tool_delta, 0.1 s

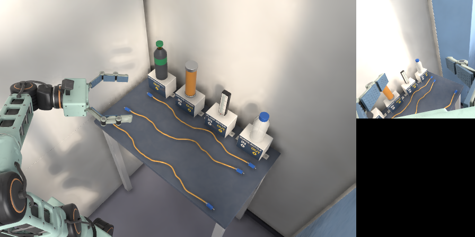R -144 678 558, 96 21 17, 17 3 -99, 138. Base. Camera 1167, 0 82 58, 100 0 0

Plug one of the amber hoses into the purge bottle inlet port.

hold
